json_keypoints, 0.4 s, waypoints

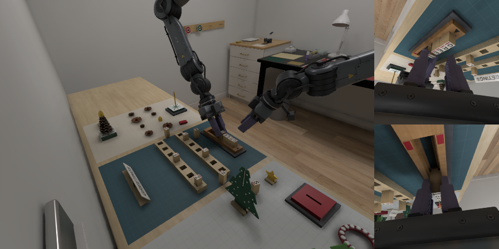R 240 -80 48, 0 61 -79, -100 -1 0, 19. L 205 6 107, 29 -50 -82, 87 50 0, 33. Base. Camera 697 416 505, -44 -73 -52, -83 55 -7
{"right": {"points": [240.4, -153.2, 142.9, 259.4, -80.2, 47.6, 220.7, -80.5, 47.5]}, "left": {"points": [170.2, 66.0, 205.7, 227.6, 19.5, 107.5, 181.9, -6.9, 107.4]}, "base": [0.0, 0.0, 0.000]}

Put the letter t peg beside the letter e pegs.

{"right": {"points": [241.3, -152.1, 138.0, 267.5, -79.3, 42.6, 214.7, -79.6, 42.5]}, "left": {"points": [170.3, 66.1, 205.7, 227.7, 19.6, 107.5, 182.0, -6.8, 107.5]}}
